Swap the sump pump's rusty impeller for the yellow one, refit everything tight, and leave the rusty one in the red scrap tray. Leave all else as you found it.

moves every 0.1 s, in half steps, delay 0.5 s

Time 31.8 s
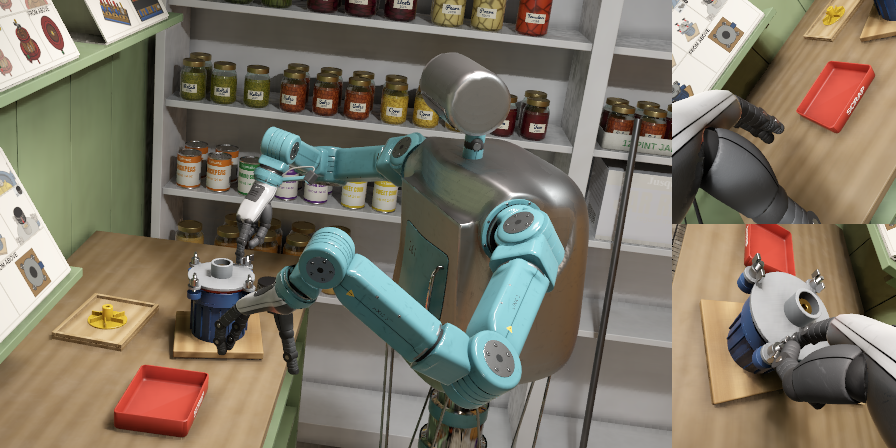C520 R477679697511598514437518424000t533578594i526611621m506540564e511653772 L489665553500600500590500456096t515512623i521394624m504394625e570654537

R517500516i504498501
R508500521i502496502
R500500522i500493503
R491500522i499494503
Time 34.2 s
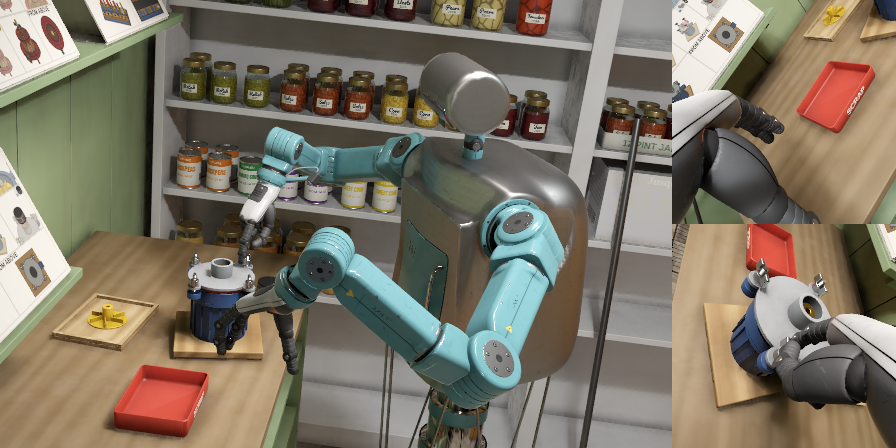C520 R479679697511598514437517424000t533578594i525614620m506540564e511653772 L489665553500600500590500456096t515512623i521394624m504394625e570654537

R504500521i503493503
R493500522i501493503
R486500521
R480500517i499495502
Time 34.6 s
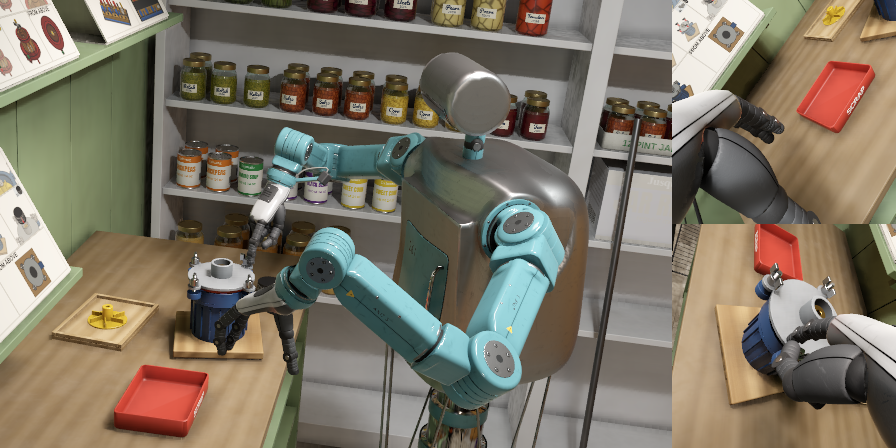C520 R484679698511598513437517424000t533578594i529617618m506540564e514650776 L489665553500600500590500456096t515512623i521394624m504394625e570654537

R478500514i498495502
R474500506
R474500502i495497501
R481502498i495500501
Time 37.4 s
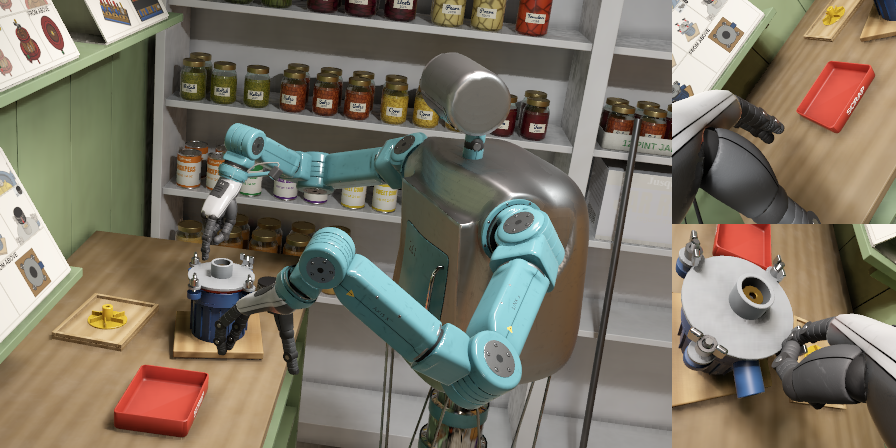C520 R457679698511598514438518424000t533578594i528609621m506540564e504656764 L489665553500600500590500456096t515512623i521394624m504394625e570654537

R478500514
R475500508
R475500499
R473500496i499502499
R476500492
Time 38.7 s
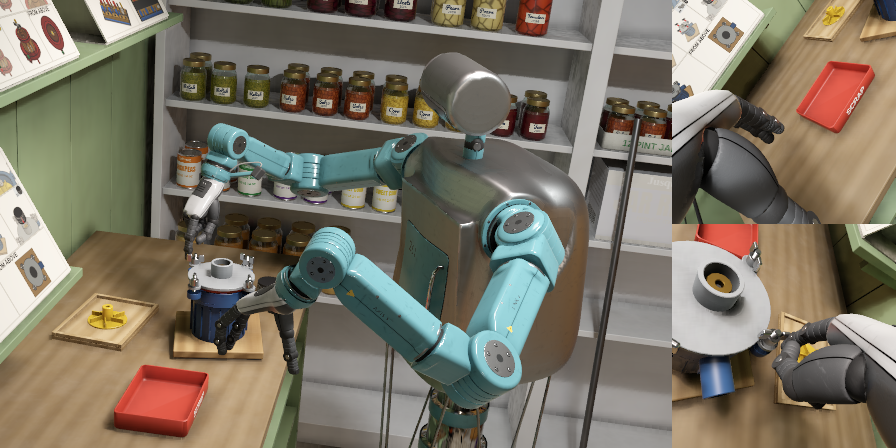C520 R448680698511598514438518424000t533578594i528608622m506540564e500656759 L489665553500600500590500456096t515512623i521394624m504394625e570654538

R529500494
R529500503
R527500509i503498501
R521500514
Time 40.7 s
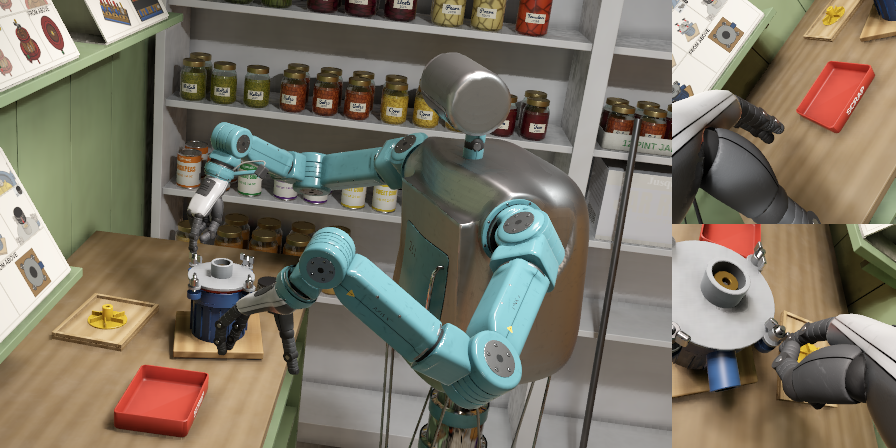C520 R449679699511598514438518423000t533578594i527604623m506540564e501656760 L489665553500600500590500456096t515512623i521394624m504394625e570654538

R520500483i502507497
R526500489i503507498
R530500494
R530498501
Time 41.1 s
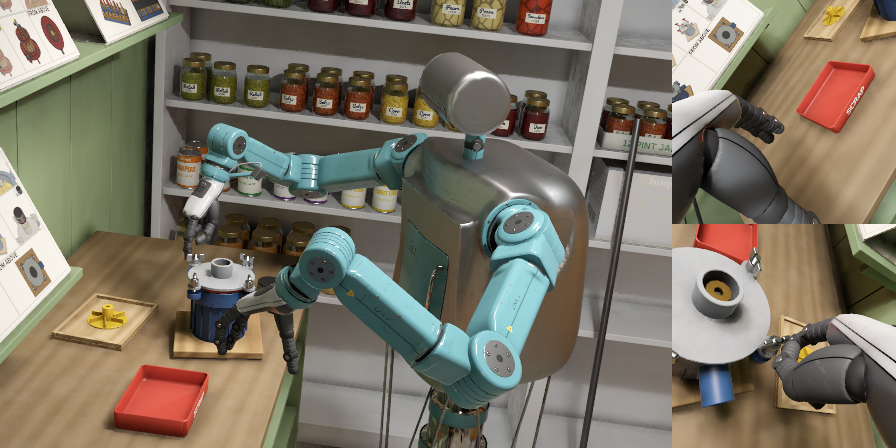C520 R448679695511598514438518424000t533578594i526606623m506540564e499656757 L489665553500600500590500456096t515512623i521394624m504394625e570654538

R528500506i503498501
R522500511i504495501
R515500517i503494502
R508500521i502494502
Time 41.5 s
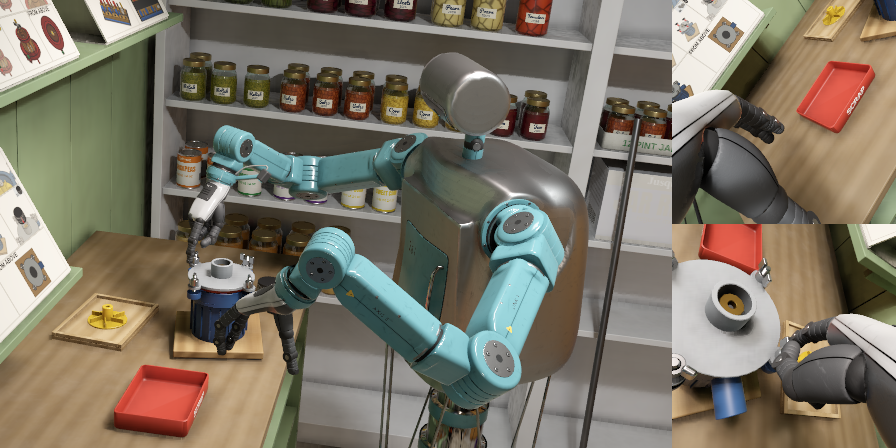C520 R453679693511599513437517424000t533578594i526616619m506540564e500657758 L489665553500600500590500456096t515512623i521394624m504394625e570654537

R500500522
R490500521i499496502
R485500519i498495502
R480500517
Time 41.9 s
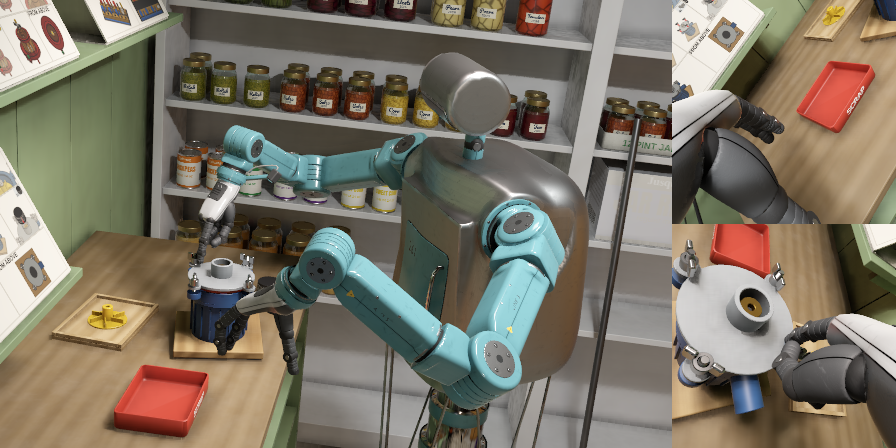C520 R457679695511598513438517424000t533578594i531614619m506540564e503657761 L489665553500600500590500456096t515512623i521394624m504394625e570654537

R475502513i497496501
R473502505
R472500498
R474500493i497502500
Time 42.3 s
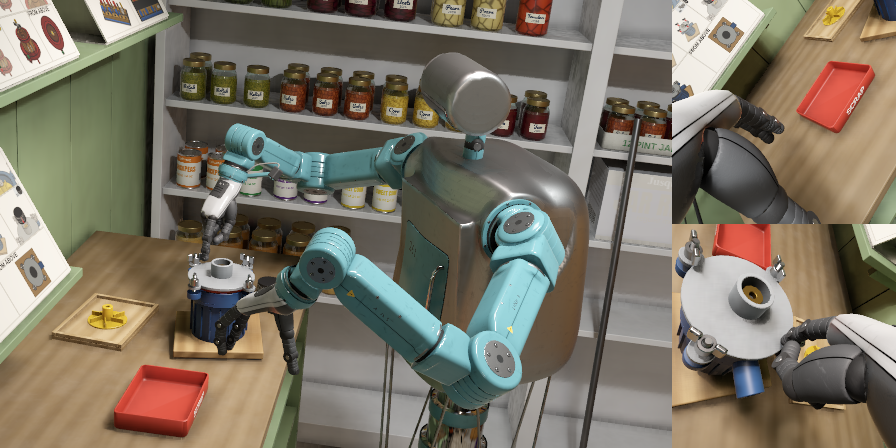C520 R456679699511598513438517423000t533578594i532611621m506540564e504656764 L489665553500600500590500456096t515512623i521394624m504394625e570654537

R478500487i497503500
R485500483i497504499
R492498479i497504499
R500500478
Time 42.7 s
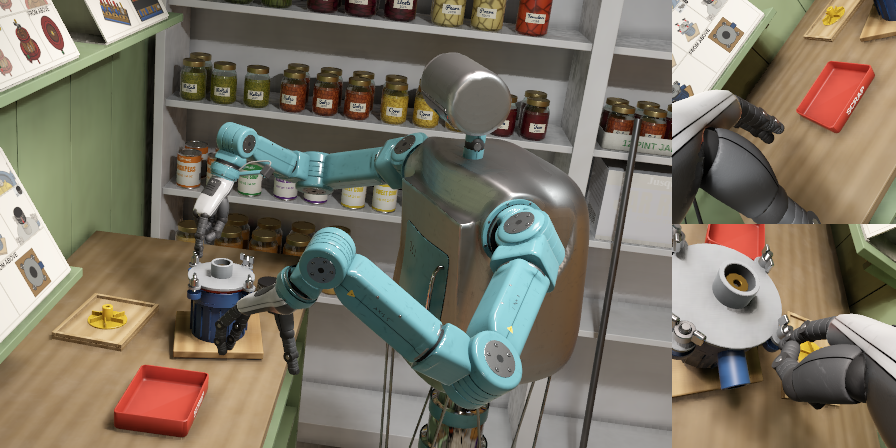C520 R451679700511598513438518423000t533578594i531605622m506540564e503655762 L489665553500600500590500456096t515512623i521394624m504394625e570654538

R507500478i500505498
R515500481i501505498
R521500485i502505498
R526500489i502505498
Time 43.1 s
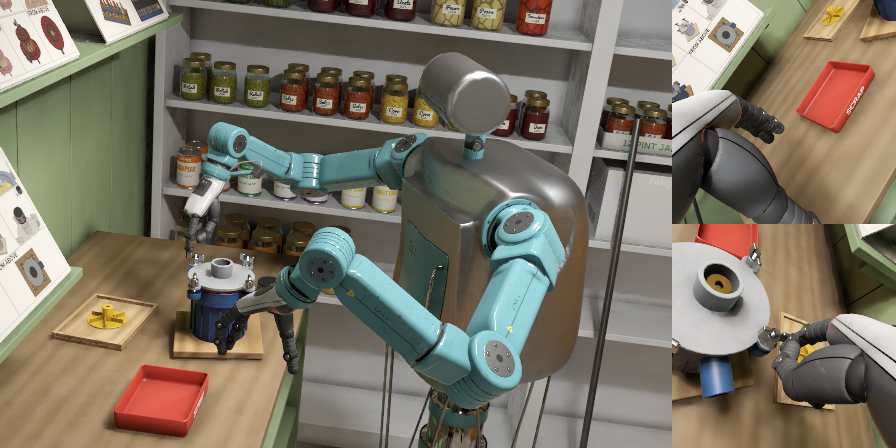C520 R448679697511598514438518424000t533578594i527605623m506540564e500656758 L489665553500600500590500456096t515512623i521394624m504394625e570654538

R528498493
R529498499
R528500506i503499501
R524500512i503498501
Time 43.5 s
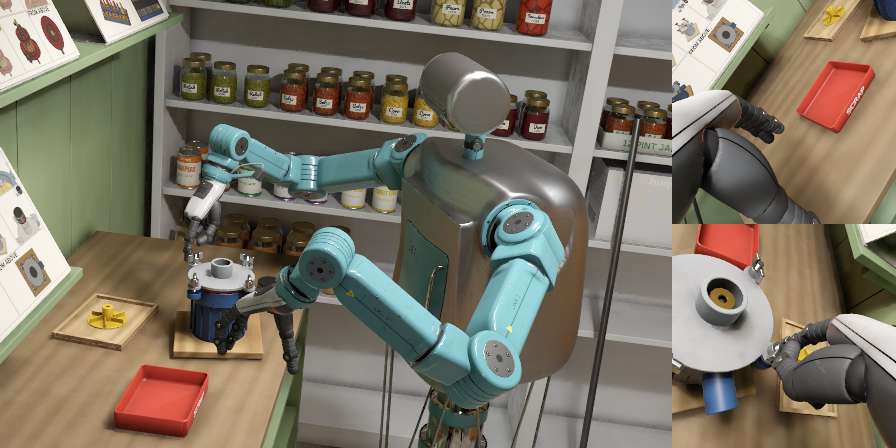C520 R450679694511598514437517424000t533578594i525610621m506540564e499657757 L489665553500600500590500456096t515512623i521394624m504394625e570654537

R518500518i504497501
R508500521i503493502
R500500522i502495502
R493500522i501495502
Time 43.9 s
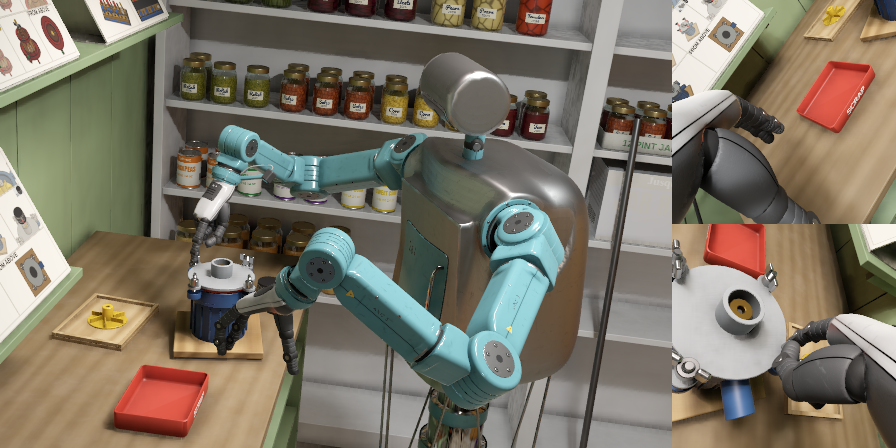C520 R455679693511599513437517424000t533578594i526616619m506540564e501657759 L489665553500600500590500456096t515512623i521394624m504394625e570654537

R488500520i499496502
R480500517i498494502
R475502513i498494503
R473502505i497495502
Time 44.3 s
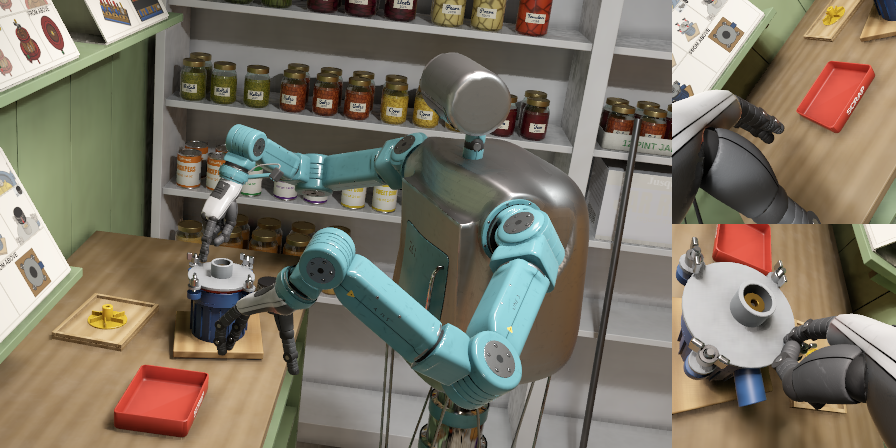C520 R458679696511598513438517424000t533578594i531614619m506540564e503656762 L489665553500600500590500456096t515512623i521394624m504394625e570654537

R474500502
R484500499i497501500
Ri499503499
Ri500504499
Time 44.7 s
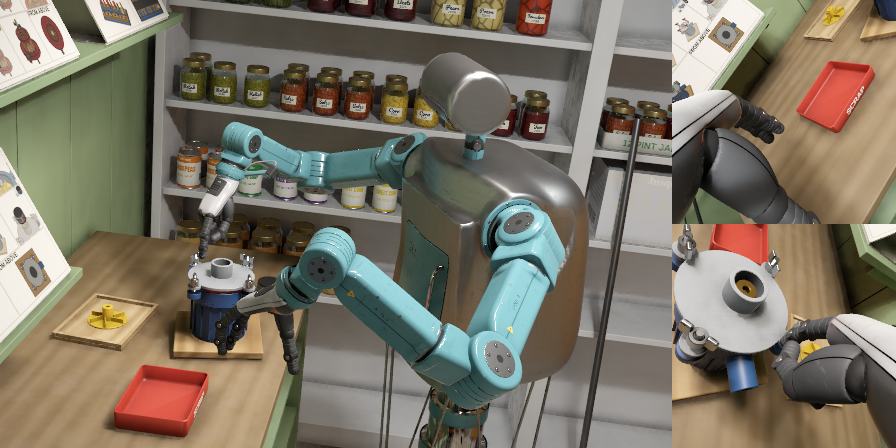C520 R454679700511598513438517423000t533578594i532608622m506540564e504655764 L489665553500600500590500456096t515512623i521394624m504394625e570654538

hold
hold
hold
hold
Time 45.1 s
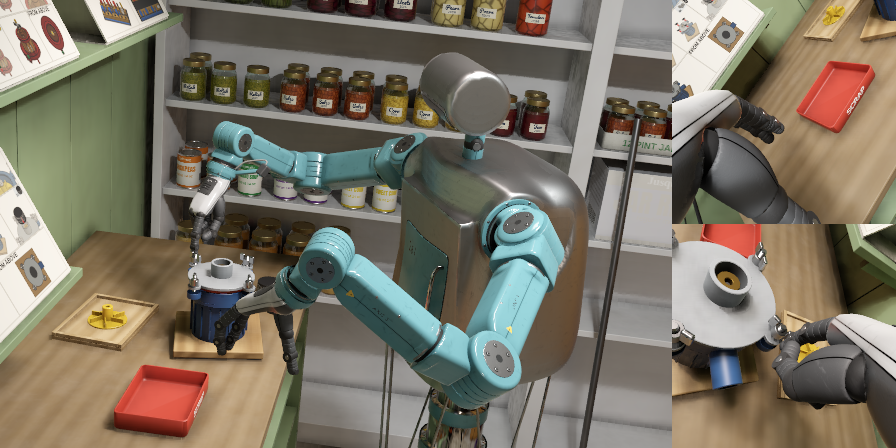C520 R451679700511598514438518424000t533578594i529607622m506540564e502656762 L489665553500600500590500456096t515512623i521394624m504394625e570654538

R507498501
R513492500
R512472496
R508454485
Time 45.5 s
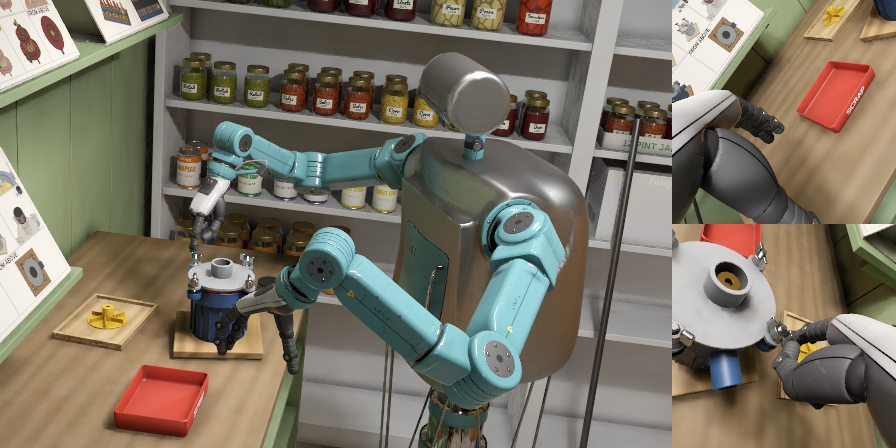C520 R451679700511598514438518424000t533578594i529610622m506540564e502656762 L489665553500600500590500456096t515512623i521394624m504394625e570654537

R517460449
R527482412
R533498393
R532506396
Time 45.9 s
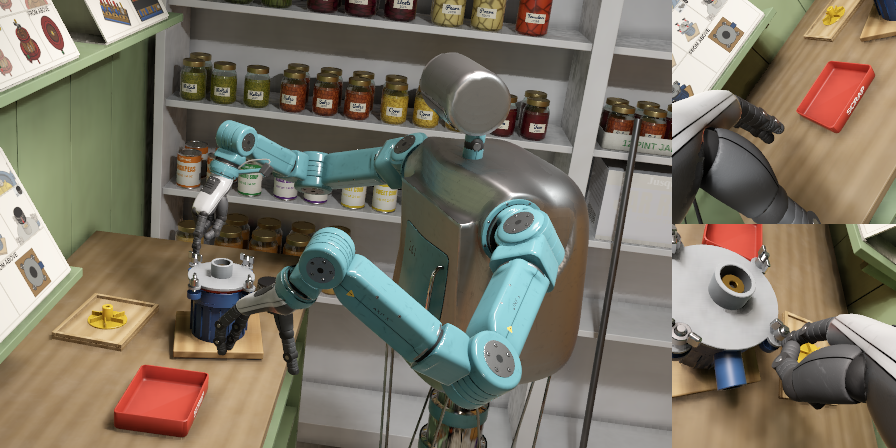C520 R452676700511598514438517424000t533578594i529610622m506540564e502655762 L489665553500600500590500456096t515512623i521394624m504394625e570654537

R525518418
R518530444
R511536472
R503536492
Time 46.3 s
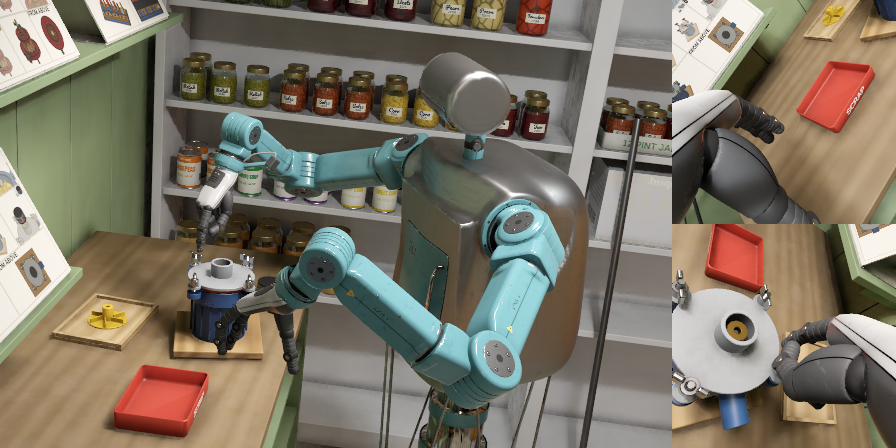C520 R457671684511598514438518424000t533578594i529610622m506540564e495655751 L489665553500600500590500456096t515512623i521394624m504394625e570654537

R500524500
hold
hold
hold
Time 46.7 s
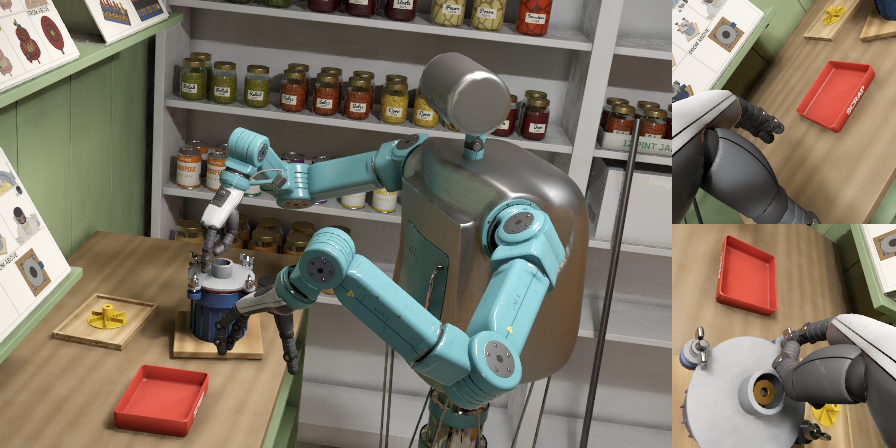C520 R461675672511598514438518424000t533578594i529610622m506540564e492658743 L489665553500600500590500456096t515512623i521394624m504394625e570654537

R492500506
R484500513
R478500514
R475500508
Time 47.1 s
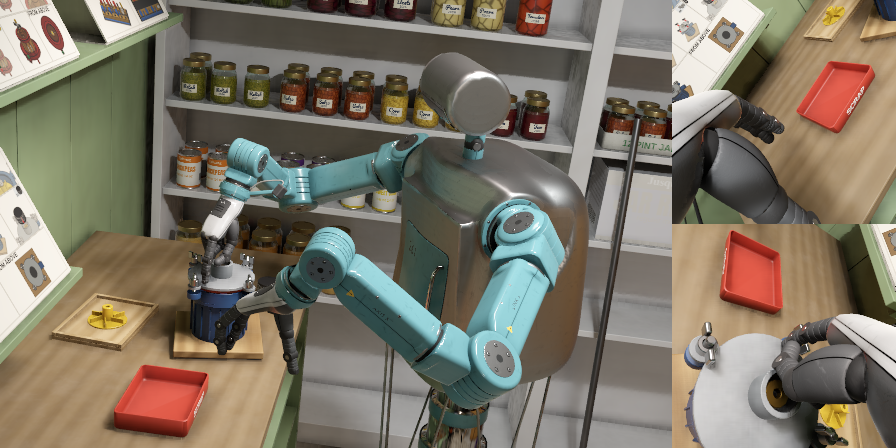C520 R461680671511598514438518424000t533578594i529610622m506540564e494661743 L489665553500600500590500456096t515512623i521394624m504394625e570654537

R474500502
R472500498i498502499
R474500493i497502499
R478500487
R486498482i498504498
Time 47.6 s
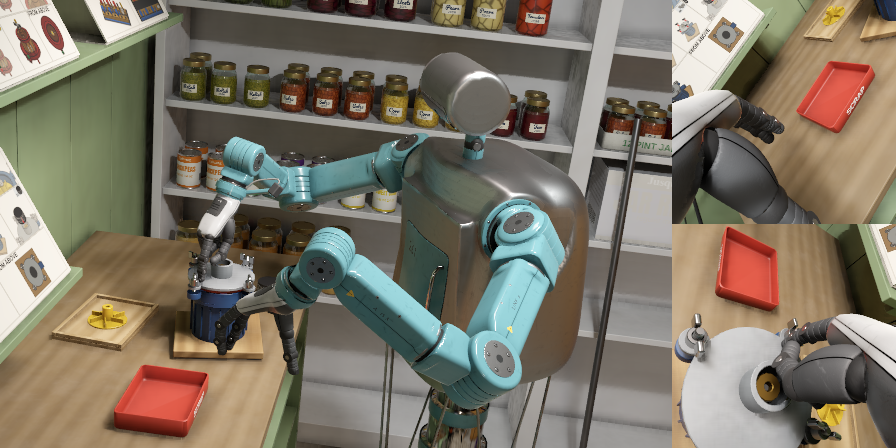C520 R458680673511598513438518423000t533578594i530609622m506540564e494660744 L489665553500600500590500456096t515512623i521394624m504394625e570654538

R494498479i499505498
R503500479i500506497
R510500479i501505498
R516500483
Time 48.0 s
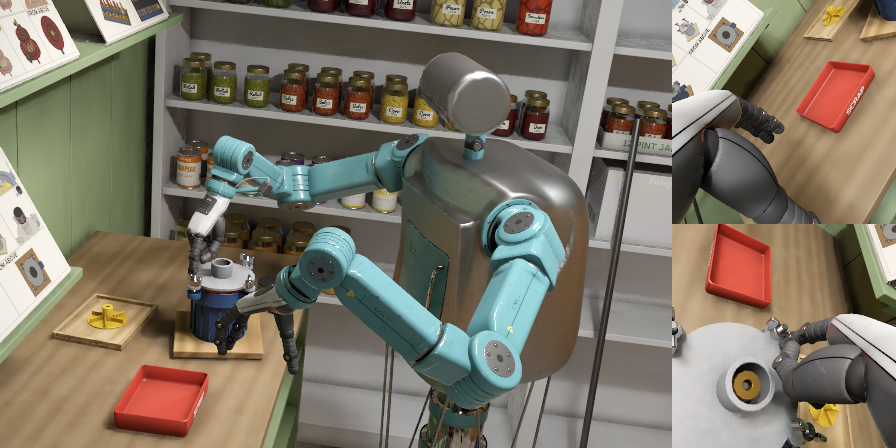C520 R453680673511598514438518423000t533578594i529607622m506540564e493659742 L489665553500600500590500456096t515512623i521394624m504394625e570654538

R521500485
R526500489i503503499
R529500494
R530500501i503500500
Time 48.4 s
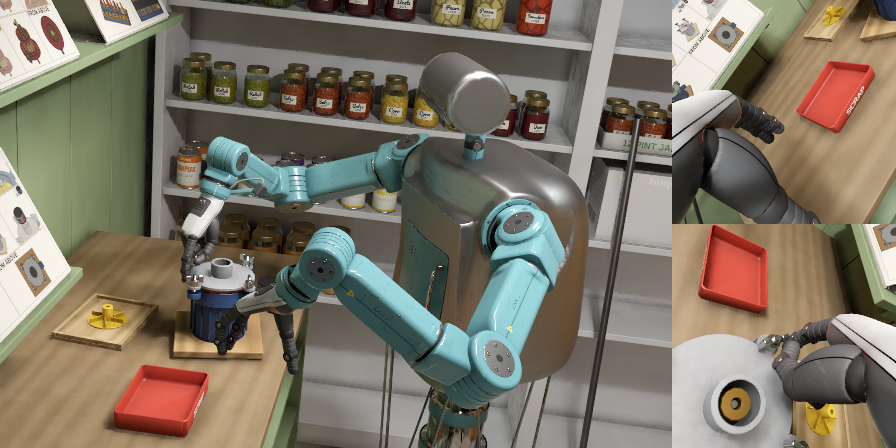C520 R452680669511598514438518424000t533578594i527609621m506540564e491659738 L489665553500600500590500456096t515512623i521394624m504394625e570654537

R528500506i503498501
R521500514i503497501
R514500518
R506500521i501496502
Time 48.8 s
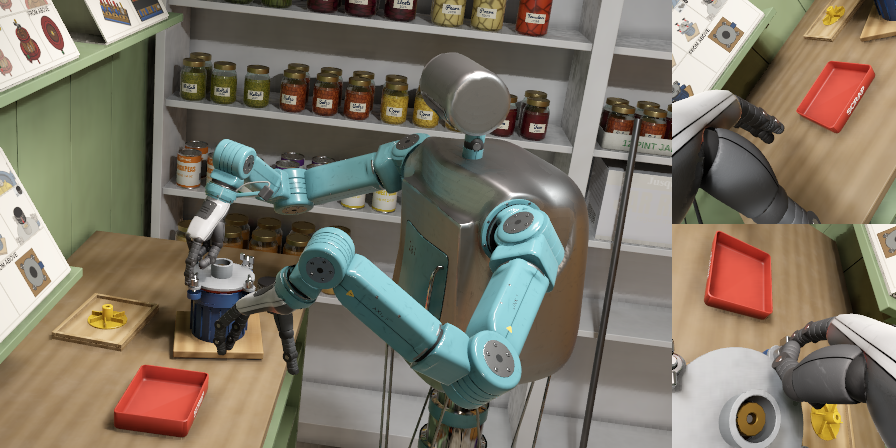C520 R455679666511598513437517424000t533578594i526613620m506540564e491660737 L489665553500600500590500456096t515512623i521394624m504394625e570654537

R499500521i500496502
R490500521i499495502
R485500519i498494503
R479500515i497493503
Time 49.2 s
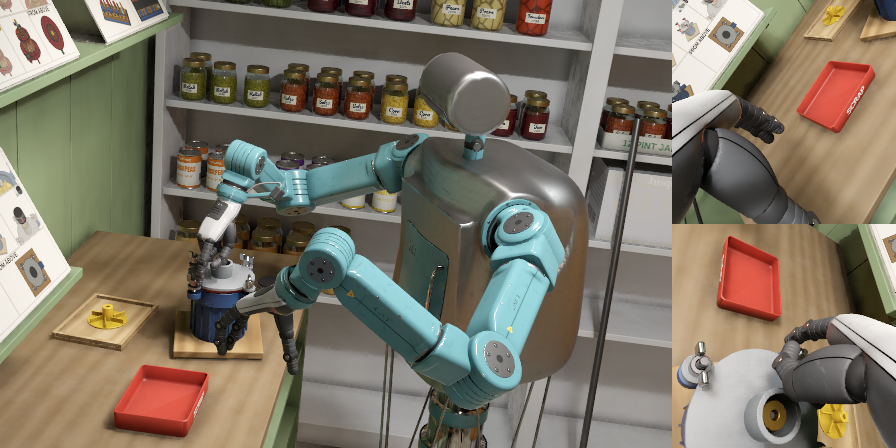C520 R460679667511598513438517424000t533578594i530616619m506540564e493661739 L489665553500600500590500456096t515512623i521394624m504394625e570654537

R474500511
R471500506i497496501
R471500501i497498500
R474500493i497500500
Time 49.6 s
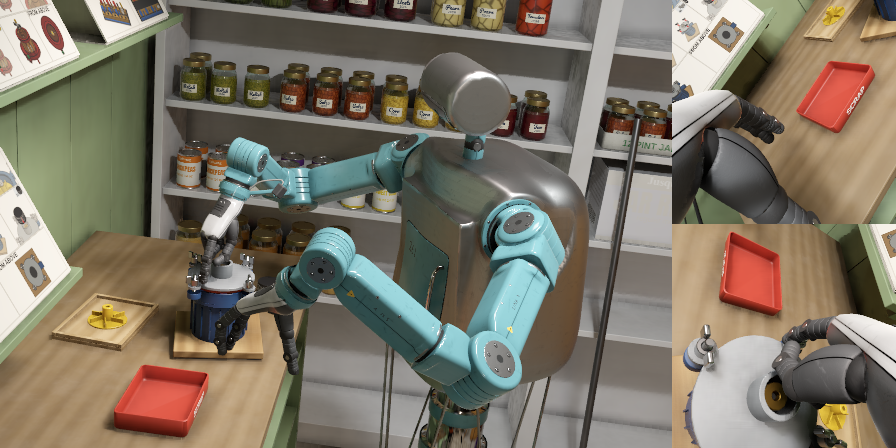C520 R460679672511598513438517423000t533578594i532613620m506540564e494660744 L489665553500600500590500456096t515512623i521394624m504394625e570654537

R479500486i497502499
R486498482i497505499
R492500479
R500500478i499506498
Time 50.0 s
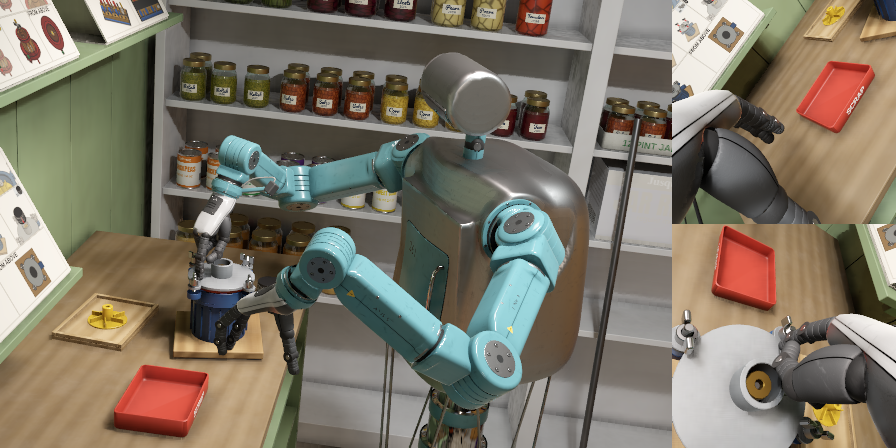C520 R455679674511598514438518423000t533578594i530605623m506540564e493659743 L489665553500600500590500456096t515512623i521394624m504394625e570654538

R507500478i501505498
R515498481i501506498
R521498485i502506498
R526498489i502506498
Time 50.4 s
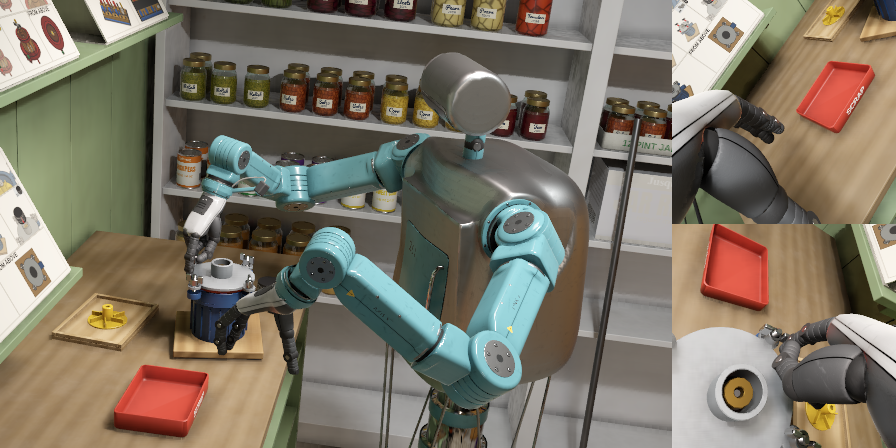C520 R452679671511598514438518424000t533578594i527604623m506540564e492659739 L489665553500600500590500456096t515512623i521394624m504394625e570654538

R528500493
R529500499i503501499
R528500506i503499500
R524500512i504498501
